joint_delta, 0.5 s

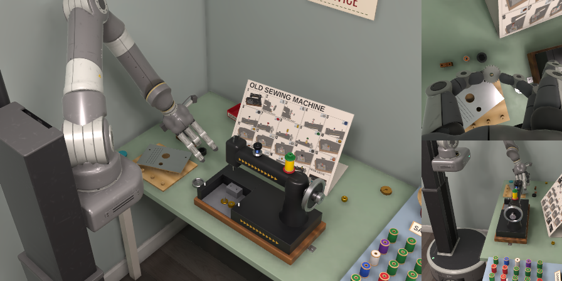R joints -50 53 -27 116 -129 2 -89, 591 161 116, 43 -16 -89, -29 -96 3, 30, tips 0 -28 158, 30 114 166, 0 25 160, -30 106 170. Torso joints 860. Base. Camera -494 -939 1321, 57 54 -62, 67 -74 -2

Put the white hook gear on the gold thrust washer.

R585424556652457619548485t500503499i500500500m500496499r500500500 T503
